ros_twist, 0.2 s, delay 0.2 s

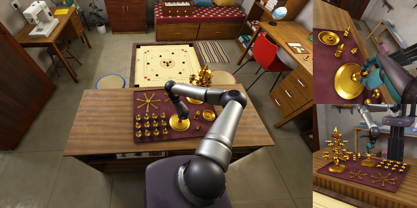R 487 -77 897, 0 0 -100, -80 -59 0, 20, tips 15 28 124, 24 63 125, 6 64 125, -10 43 56, -22 42 51. Base. Head -6 54. Camera 16 145 1719, 58 -6 -81, -10 -100 0

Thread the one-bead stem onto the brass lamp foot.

twist: {linear: {x: -0.003, y: 0.003, z: 0.004}, angular: {x: 0.01, y: 0.01, z: -2.01}}
gripper: {position: 0.005}
thumb: {thumb_x: 0.000, thumb_y: 0.000, thumb_z: 0.000}
index: {index_x: 0.000, index_y: 0.000, index_z: 0.000}
middle: {middle_x: 0.000, middle_y: 0.000, middle_z: 0.000}
ring: {ring_x: 0.000, ring_y: 0.000, ring_z: 0.000}
little: {little_x: 0.000, little_y: 0.000, little_z: 0.000}
cmd_vel: {linear: {x: 0.000, y: 0.000}, angular: {z: 0.00}}
head: {pan: 0.00, tilt: 0.00}
